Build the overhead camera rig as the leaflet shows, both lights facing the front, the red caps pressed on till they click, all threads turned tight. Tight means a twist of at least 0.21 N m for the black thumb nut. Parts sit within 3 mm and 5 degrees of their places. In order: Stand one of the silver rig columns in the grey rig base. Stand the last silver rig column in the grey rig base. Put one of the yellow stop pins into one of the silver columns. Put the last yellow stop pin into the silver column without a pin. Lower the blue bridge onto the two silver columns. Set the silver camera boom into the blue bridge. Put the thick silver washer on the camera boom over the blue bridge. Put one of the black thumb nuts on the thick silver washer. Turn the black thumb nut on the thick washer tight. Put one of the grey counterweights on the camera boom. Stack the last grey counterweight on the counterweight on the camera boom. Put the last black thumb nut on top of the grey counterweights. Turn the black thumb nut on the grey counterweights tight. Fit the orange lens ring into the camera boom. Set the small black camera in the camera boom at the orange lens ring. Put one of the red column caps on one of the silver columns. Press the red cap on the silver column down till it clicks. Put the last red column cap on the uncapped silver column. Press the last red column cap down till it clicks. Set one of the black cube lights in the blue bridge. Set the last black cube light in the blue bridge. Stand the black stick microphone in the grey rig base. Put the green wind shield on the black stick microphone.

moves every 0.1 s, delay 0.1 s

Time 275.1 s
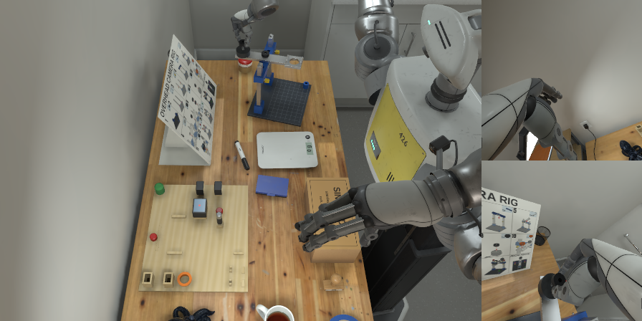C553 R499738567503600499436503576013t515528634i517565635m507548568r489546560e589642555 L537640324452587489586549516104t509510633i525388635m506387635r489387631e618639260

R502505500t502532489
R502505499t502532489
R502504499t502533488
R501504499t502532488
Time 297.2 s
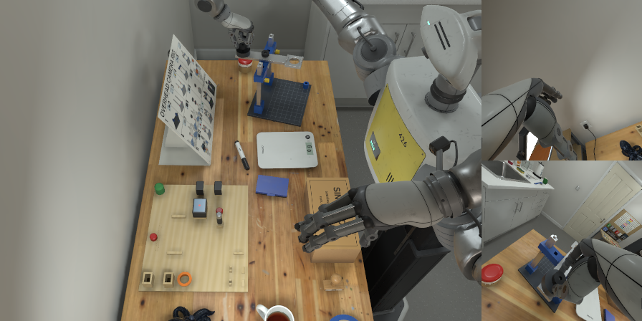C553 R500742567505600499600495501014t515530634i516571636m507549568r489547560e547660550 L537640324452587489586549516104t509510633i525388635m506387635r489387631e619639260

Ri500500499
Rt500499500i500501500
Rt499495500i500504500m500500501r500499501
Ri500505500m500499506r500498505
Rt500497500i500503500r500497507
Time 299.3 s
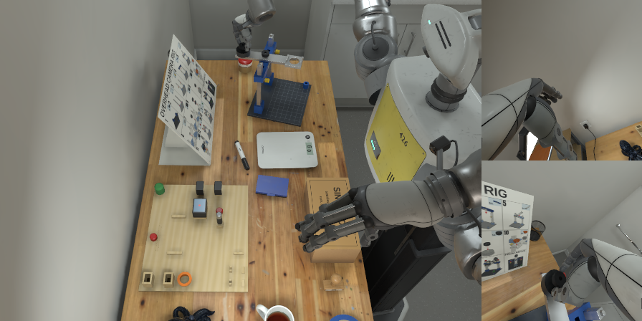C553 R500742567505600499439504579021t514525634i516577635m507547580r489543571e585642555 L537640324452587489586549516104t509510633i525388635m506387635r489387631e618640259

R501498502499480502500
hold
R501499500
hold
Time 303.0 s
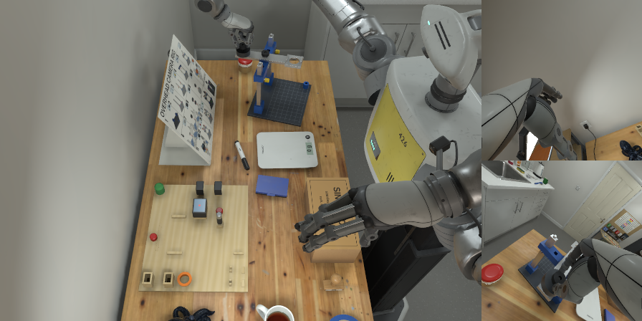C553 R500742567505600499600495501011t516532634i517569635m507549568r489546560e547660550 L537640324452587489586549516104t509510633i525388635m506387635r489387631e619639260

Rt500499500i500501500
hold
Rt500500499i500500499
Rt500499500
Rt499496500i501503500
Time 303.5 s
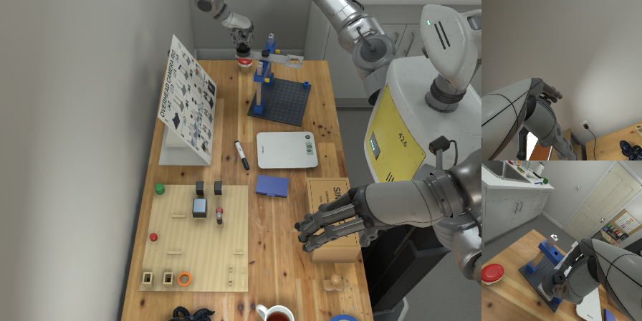C553 R500742567505600499600495501014t515530634i517572636m507549568r489546560e547660550 L537640324452587489586549516104t509510633i525388635m506387635r489387631e619639260

Rt499495500i500505500m500499505r500498505
Ri499505500m500499506r500497507
Ri499501500m500500506r500498509
R501499499500491500500i499499500m500500507
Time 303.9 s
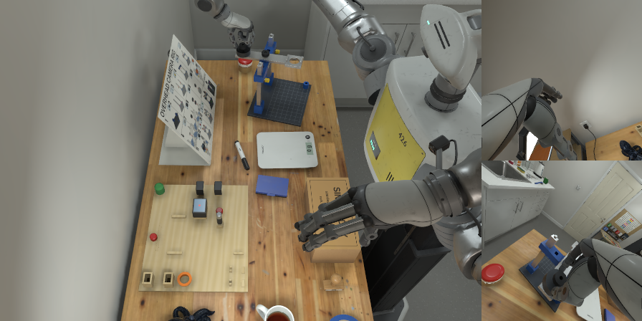C553 R500742567504600499600496501020t515526634i517577635m507548571r489544564e547660550 L537640324452587489586549516104t509510633i525388635m506387635r489387631e619639260

R502499499499472501500m500500506r500500504
R502498498498457501500m500499504
R502498498498451501500m500500502
R502498499499451500500m500500502r500500501
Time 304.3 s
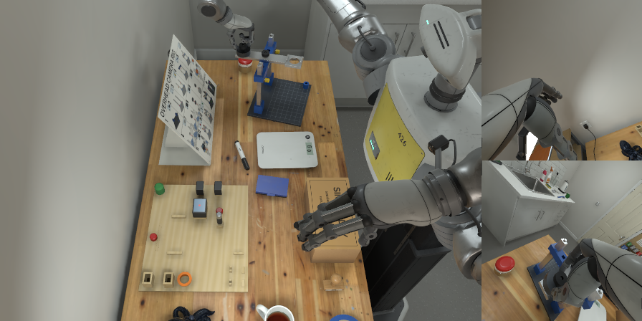C553 R500742567504600498593497536020t514525634i517576636m507547579r489543570e550657551 L536640324452587488586549516104t509510633i525388635m506387635r489387631e619639260

R502498499499451501500
R501498499498451501500
R502499499498451501500
R502499499498451501500
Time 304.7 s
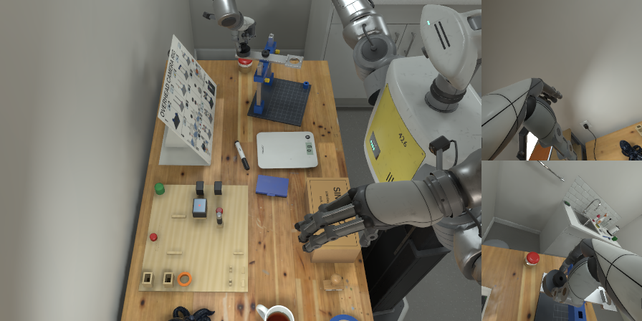C553 R500742567504600499545499589020t514525634i517576636m507547580r489543571e561651554 L537640324452587489586549516104t509510633i525388635m506387635r489387631e619639260

R502499499498451501500
R502498500498451501500
R502498500497451502500e540488500
R503499500497452502500
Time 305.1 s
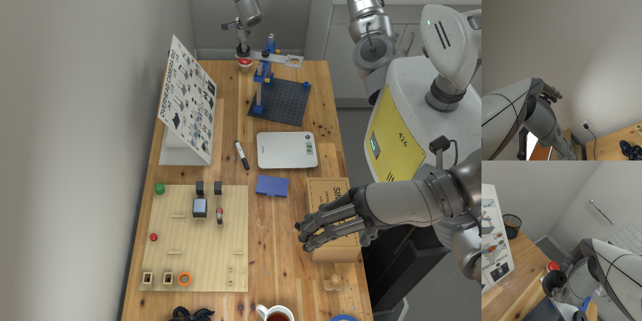C553 R500742567505600499474502597020t514525634i517576636m507547580r489543571e577644555 L537640324452587489586549516104t509510633i525388635m506387635r489387631e619639260

R503499500497454502500
R502499501498461502500
R500498502498477502500
hold
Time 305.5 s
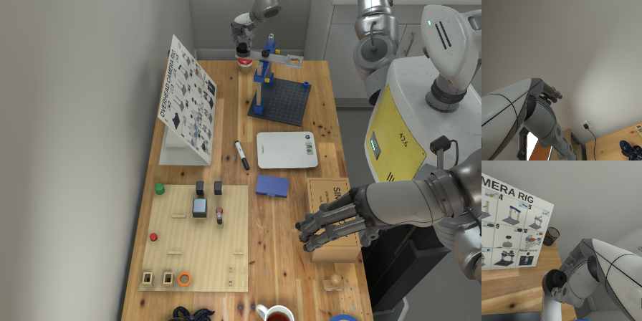C553 R500742567505600500420504559020t514525634i517576636m507547580r489543571e589640554 L537640324452587489586549516104t509510633i525388635m506387635r489387631e619639260

R501499501499499501500
hold
hold
hold
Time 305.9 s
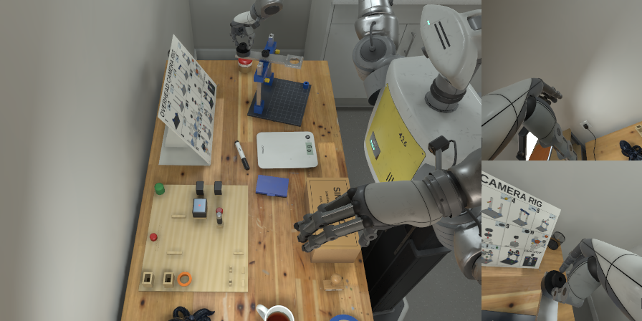C553 R500742567504600499415504553020t514525634i517576636m507547580r489543571e590640554 L536640324452587489586549516104t509510633i525388635m506387635r489387631e619639260

Rt500499501
Rt500502501i499496500
R501499499t501504500i500495500
Rt501506500i500495500
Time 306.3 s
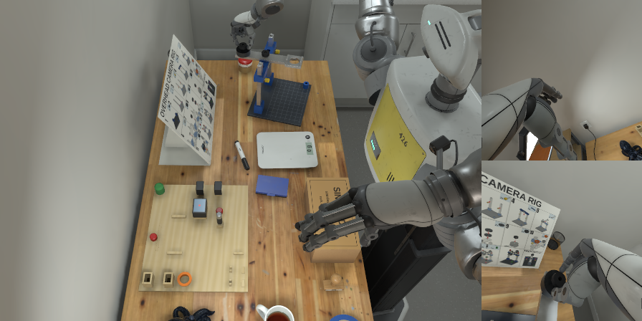C553 R500742567504600499416504554021t514525634i516576636m507547580r489543571e590640554 L537640324452587489586549516104t509510633i525388635m506387635r489387631e619639260

Rt501506500i500494500
Rt500499500i500495500
Rt500499500i500497500
Rt501513496i502488496m500500498r500500499
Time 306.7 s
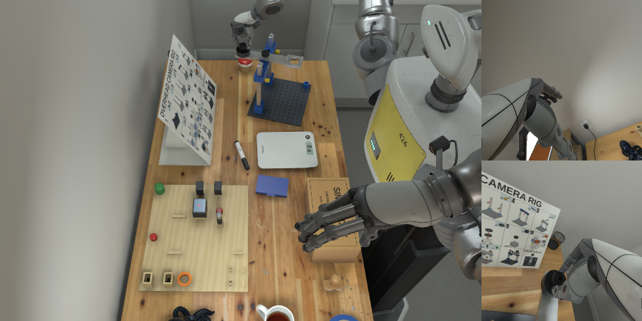C553 R500742567504600499416504554015t515528635i516570636m507547580r489543571e590640554 L537640324452587489586549516104t509510633i525388635m506387635r489387631e619639260

Rt503526492i504477491m500500496r500500497
Rt502525493
Rt502523493m500500497r500500497
R502499499500511500500t502523493i503480493m500500497r500500497
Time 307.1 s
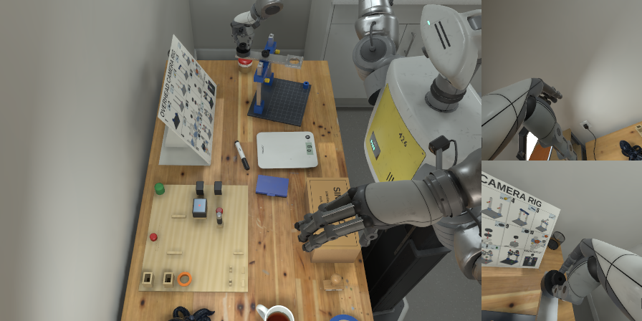C553 R500742567504600499416504554012t515530634i517568635m507547577r489543569e590640554 L537640324452587489586549516104t509510633i525388635m506387635r489387631e619639260

R502499499501528499500t502523493m500500497r500500497
R501499499502541499500t502524493i503478492m500500497r500500497
R500499500503547499500t503527491i504475490m500500497r500501497
R501499500503549499500t503530489i505473488m500500497r500501497
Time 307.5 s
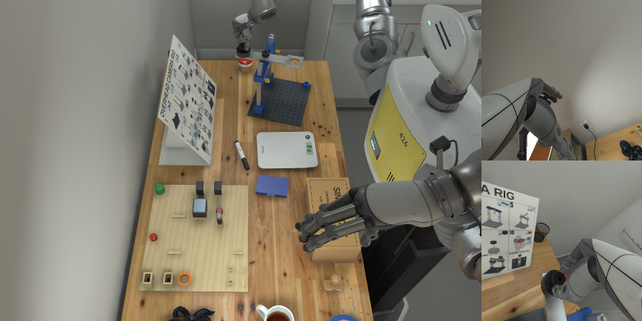C553 R500742567504600498446504584012t515530634i516568635m507548573r489544565e585641555 L537640324452587489586549516104t509510633i525388635m506387635r489387631e619639260

R502499501503550499500t503531488i505472488m500500497r500501497
R502499501503551499500t503531488m500500497
R501499500503551498500t503531488m500501497r500501498
R501499500502550498500t503532488e460515495
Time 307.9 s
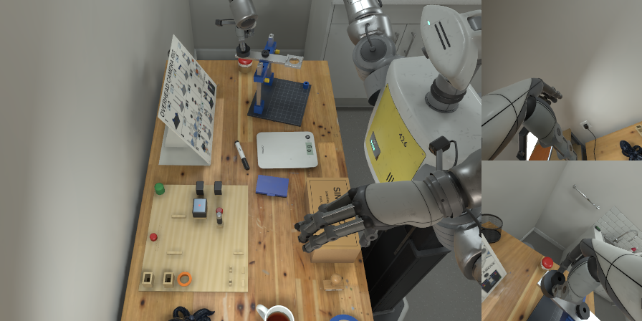C553 R501742567503600498516501599011t515530634i520567635m507548569r489545562e571647555 L537640324452587489586549516104t509510633i525388635m506387635r489387631e619639260

R501499501502550499500t504531489r500501499
R500498501503550499500t504532488r500501499
R501499501502550499500t504532488
R501499501502550499500t505532488
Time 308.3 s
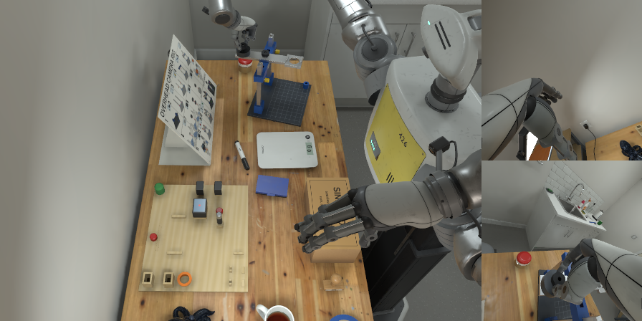C553 R501742567503600499578498563012t515530634i521567635m507549568r489546560e557653553 L537640323452587489586549516104t509510633i525388635m506387635r489387631e618640260

R502498501502550499500t505532488e478514494
R501499501502543499500t505532488
R501498502501524500500
hold
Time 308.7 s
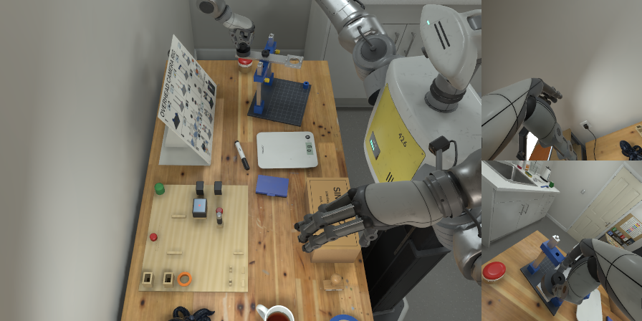C553 R501742567504600499600496503012t515530634i521567635m507549568r489546560e548659551 L537640324452587489586549516104t509510633i525388635m506387635r489387631e618640260

hold
hold
R501499500
hold
hold
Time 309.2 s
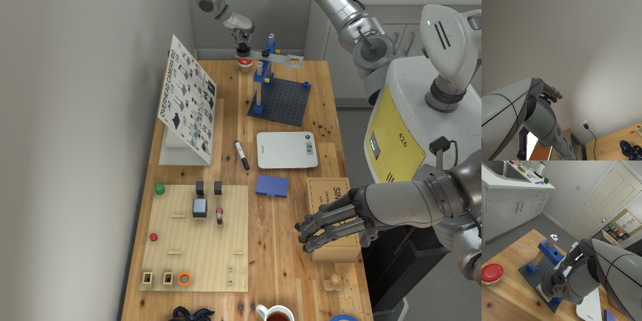C553 R501742567504600499600496501012t515530634i521567635m507549568r489546560e548659551 L537640324452587489586549516104t509510633i525388635m506387635r489387631e618640260

hold
Rt505523493i499479492
Rt501507498i499494498
Rt500499500i501500500
Ri503500500
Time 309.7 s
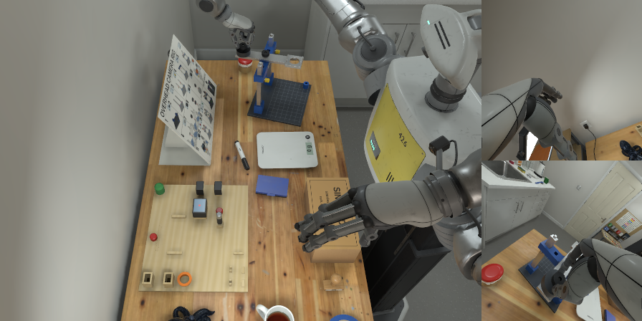C553 R501742567504600499600496501013t515530634i517568635m507549568r489546560e548659551 L537640324452587489586549516104t509510633i525388635m506387635r489387631e618640260

Ri502500500
Rt500500499i501500500
Rt500498500i501503500
Rt499496500i499506500m500499504r500499504
Ri497506500m500499506r500497506
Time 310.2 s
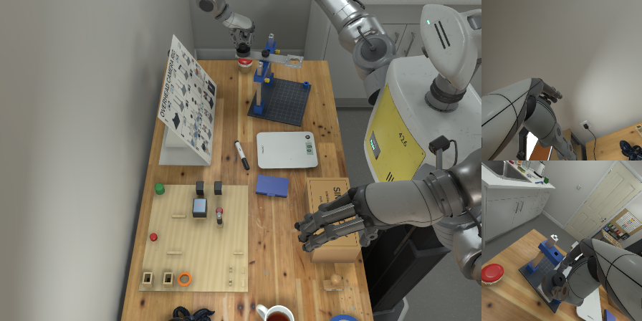C553 R501742567504600499600496501017t515527634i521571636m507549568r489546560e548659551 L537640324452587489586549516104t509510633i525388635m506387635r489387631e618640260

Rt500499500i497503500m500500506r500497507
R502499499500496500500i497501500m499500507r500499506
R502499500499478500500m499500506r500500505
R502498501498460501500t500501500m500499505
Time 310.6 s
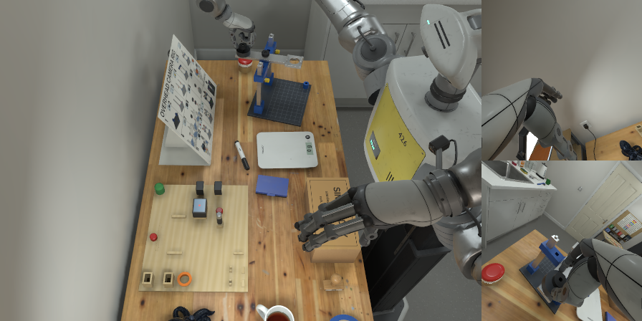C553 R501742567504600499600496507021t514525634i517576636m507548576r489543568e548659551 L537640324452587489586549516104t509510633i525388635m506387635r489387631e618640260

R501498500498452501500m500500502r500500502
R501498499499451501500m500500501
R501498499499450501500i499500500r500500501
R501498499499451501500
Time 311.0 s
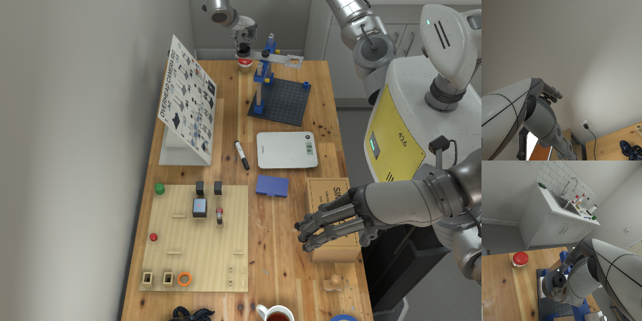C553 R501742568504600498572498570020t514525634i517576636m507547580r489544571e555654553 L537640324452587489586549516104t509510633i525388635m506387635r489387631e618639260

R501498499499451501500
R501499499498450501500
R502499499498450501500
R502498499498451501500
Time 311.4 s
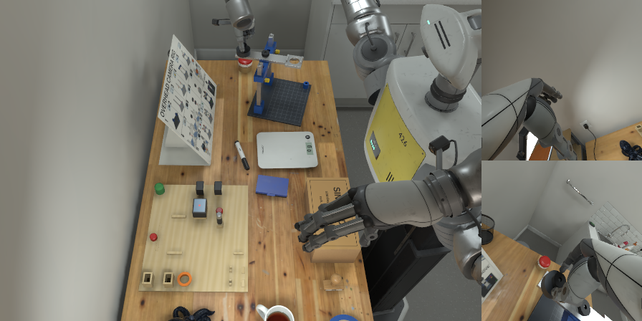C553 R500742568504600499506501600020t514525634i516576636m507547580r489544571e568648555 L537640324452587489586549516104t509510633i525388635m506387635r489387631e618639260

R502498499498451501500e539487500
R502499499497451502500
R502499499497454502500
R502499499497458502500
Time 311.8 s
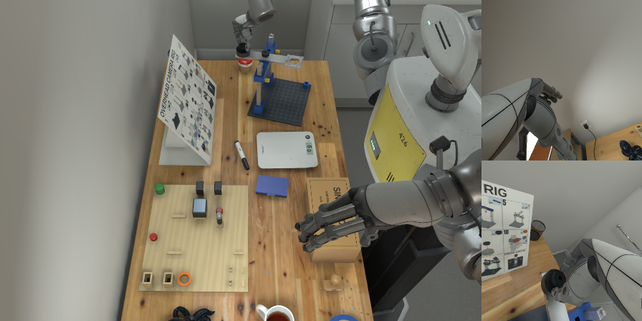C553 R501742567505600499439504579020t514525634i516576636m507547580r489544571e584642555 L537640324452587489586549516104t509510633i525388635m506387635r489387631e619639260

R501498500498471502500
hold
hold
hold
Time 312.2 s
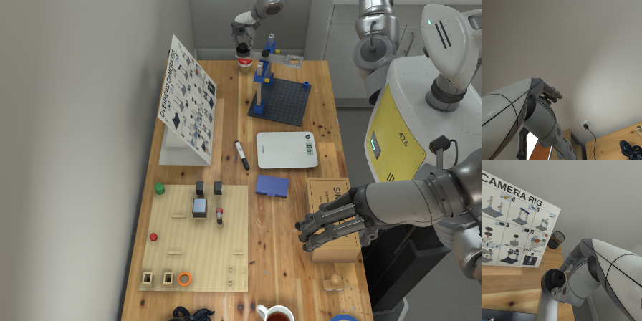C553 R501742567504600499416504554020t514525634i516576636m507547580r489544571e590640554 L537640324452587489586549516104t509510633i525388635m506387635r489387631e619639260

Rt500501500i500498500
Rt501504500i500494500
Ri500493500
Rt501504500i500493499
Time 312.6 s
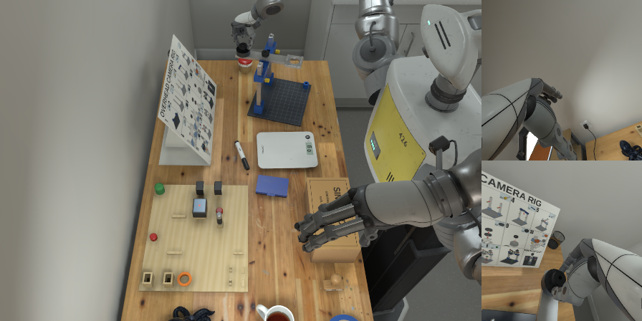C553 R501742567504600499416504554017t515527634i516573636m507547580r489544571e590640554 L537640324452587489586549516104t509510633i525388635m506387635r489387631e619639260

Rt501504500i500498499
Rt500499500i500497499
Rt501509498i502488497m500500499r500500499
Rt502520494i504476493m500500497r500500497
Rt503531488i505468487m500500496
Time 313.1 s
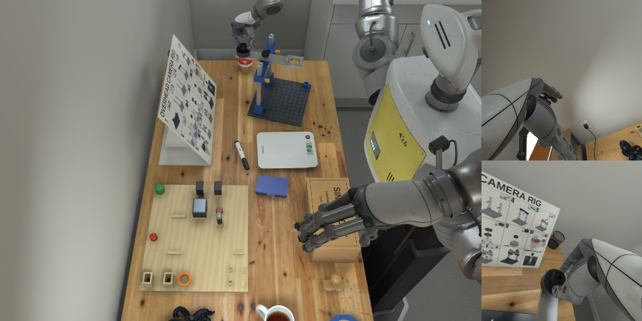C553 R500742567504600499416504554013t515530634i517570635m507547579r489544571e590640554 L537640324452587489586549516104t509510633i525388635m506387635r489387631e619639260

R502499499501514500500t503530489r500500497
R501499498501531499500t503530489m500500497r500500497
R499498498502542499500t503526491i500472489m500500497r500500497
R499499497503547499500t504529489i500470487m500500497r500500497
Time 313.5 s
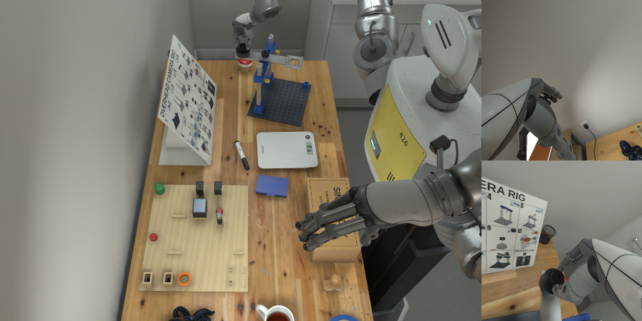C553 R501742567504600498435504576011t515531634i523568636m507547575r489544567e588640554 L537640324452587488586549516104t509510633i525388635m506387635r489387631e619639260

R499499497503550499500t504530489m500500497r500501497
R499498498503550499500t505531488i502471487m500500497r500501497
R499498499503550499500t504531488i505472488m500500497r500501497
R498499500503550499500t504531488m500500497r500501497
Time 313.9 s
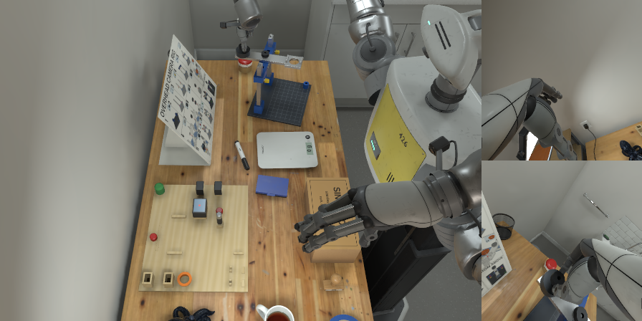C553 R501742567503600498502502600011t515530634i516568635m507547571r489545563e574645555 L537640324452587489586549516104t509510633i525388635m506387635r489387631e619639260

R498499500502550499500t505531488m500501498e458516494
R497498500502550499500t505530489m500501498r500501499
R496498502503550499500
R497499502502550499500t505531488i499471487r500501499
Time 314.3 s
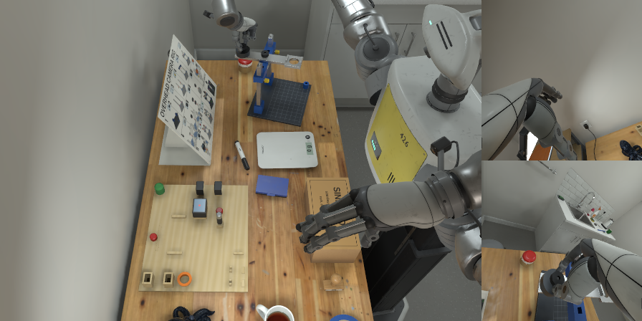C553 R501742566504600499568499573012t515530634i523568636m507548568r489546561e558652553 L537640323452587489586549516104t509510633i525388635m506387635r489387631e618640259

R497499503502550499500
R498498503502550499500
R499498502502540500500
R499498502501520500500
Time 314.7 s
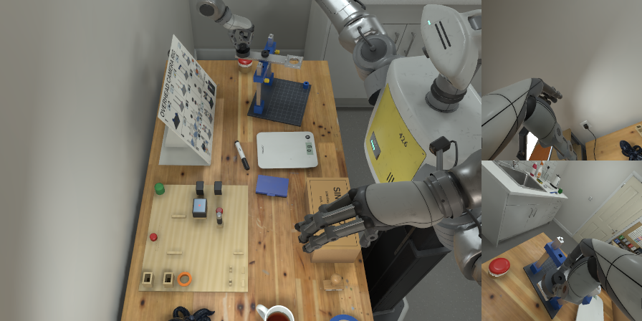C553 R500742566505600499599496511011t515531634i518569636m507548568r489546560e548659551 L537640323452587489586549516104t509510633i525388635m506387635r489387631e618640259

hold
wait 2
R501499500500500500500
hold
hold
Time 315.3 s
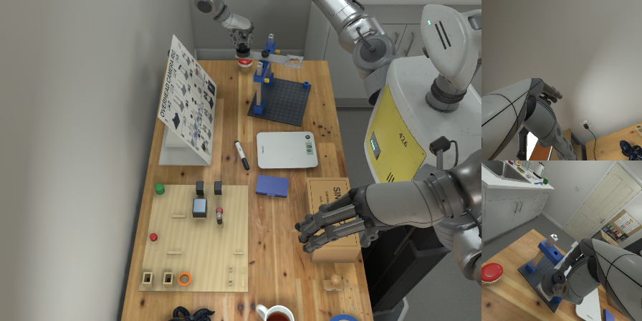C553 R500743566505600499600495501011t515531634i518569636m507548568r489546560e547661551 L537640324452587489586549516104t509510633i525388635m506387635r489387631e618640260

hold
R501499500
hold
R501499500t507529489
Rt507529489
Rt507529489
Rt507529489
Rt507529489
Rt507529489
Rt506524492i503475491
Rt502509498i500490498
Rt500499500i500501500
